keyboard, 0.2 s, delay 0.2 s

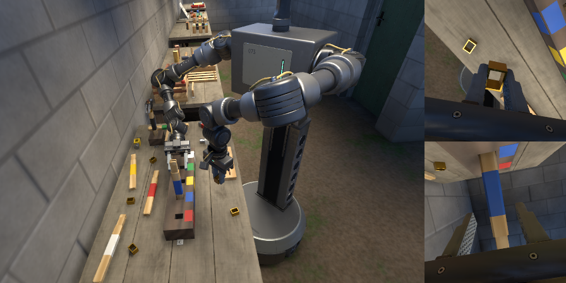R -176 646 700, 8 35 -94, 99 4 10, 56. L -7 637 621, 0 100 0, -69 0 72, 22. Base. Camera 818, -3 59 80, 100 5 0

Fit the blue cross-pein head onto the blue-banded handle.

R> a7 f10 w43 i6 q4 j4 L> a31 r35 s2 e8 x22
